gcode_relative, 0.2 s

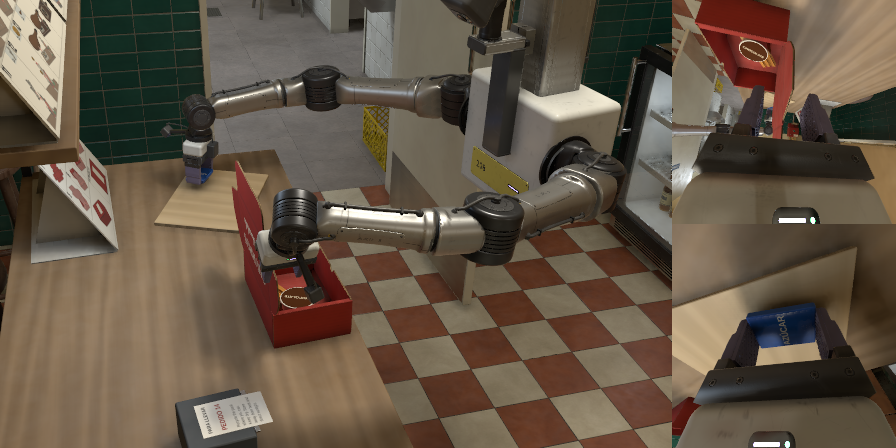R 609 -580 41, 4 -4 -100, -65 -76 0, 69. L 691 186 230, -6 -50 -86, 99 -12 0, 46. Base. Camera 1130 1274 1022, -38 -77 -51, -90 44 2

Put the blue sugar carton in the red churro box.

T1 G91 G1 X-2.9 Y21.3 Z23.6 A-0.1 B-0.1 C-5.8 S61.1
